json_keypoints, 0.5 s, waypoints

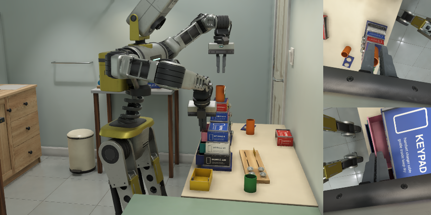R 320 -15 147, -5 34 -94, 98 18 1, 1. L 340 199 361, 0 0 -100, -98 -20 0, 11. Base. Camera 733 -1475 577, -37 90 -22, 93 37 -2
{"right": {"points": [326.3, -55.5, 259.3, 309.4, -16.8, 146.5, 330.4, -12.9, 146.8]}, "left": {"points": [340.0, 199.4, 480.9, 324.9, 196.1, 360.8, 355.7, 202.4, 360.9]}, "base": [0.0, 0.0, 0.000]}

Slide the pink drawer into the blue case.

{"right": {"points": [326.3, -55.4, 259.6, 304.1, -17.9, 146.8, 335.0, -12.1, 147.0]}}
